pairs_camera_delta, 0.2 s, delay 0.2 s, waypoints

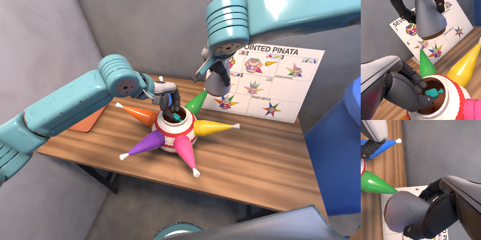R 122 -137 480, 47 44 77, -33 -72 61, 55, tips 16 9 125, 21 82 125, 4 77 125. L -23 -29 517, 23 69 69, -46 70 -54, 18, tips 17 -29 125, 19 -64 126, 4 -60 126. Base. Camera 571, 0 -61 -79

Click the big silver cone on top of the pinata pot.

R: position x=-47 y=+18 z=-10 rotation rx=+1.3 ry=-4.3 rz=-8.3 grip=-14 thumb thumb_x=+1 thumb_y=+27 thumb_z=-5 index index_x=+0 index_y=-18 index_z=-2 middle middle_x=+1 middle_y=-9 middle_z=-2 | L: position x=-64 y=+0 z=-48 rotation rx=+0.6 ry=-5.2 rz=-2.9 grip=+42 thumb thumb_x=-2 thumb_y=+22 thumb_z=+0 index index_x=+1 index_y=-22 index_z=-1 middle middle_x=+0 middle_y=-26 middle_z=+0
